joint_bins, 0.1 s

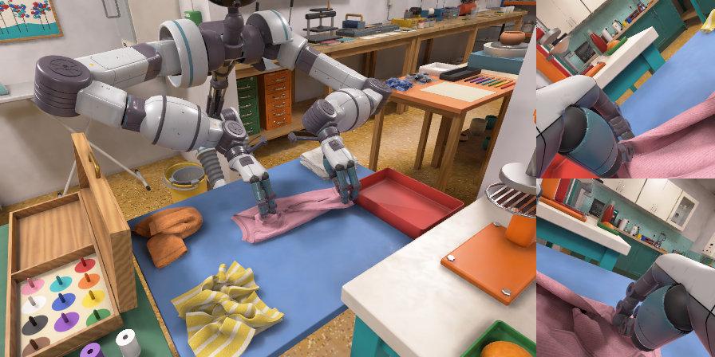R joints -49 122 52 132 4 -77 121, 692 -235 41, 47 0 -88, 85 -27 45, 0, tips 21 60 149, 34 63 153, 5 68 154. L joints 93 32 -74 112 16 -74 60, 781 -28 50, 34 1 -94, -90 27 -33, 0, tips 21 -54 150, 30 -71 154, 6 -69 153. Torso joints 364. Base. Camera 1323 -623 585, -73 46 -51, 55 83 -5

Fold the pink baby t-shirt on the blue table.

128 128 128 128 128 128 128 0 128 128 128 128 128 128 128 128 128 124 130 126 131 113 131 130 0 128 128 128 128 128 128 128 128 128 128 128 128 128
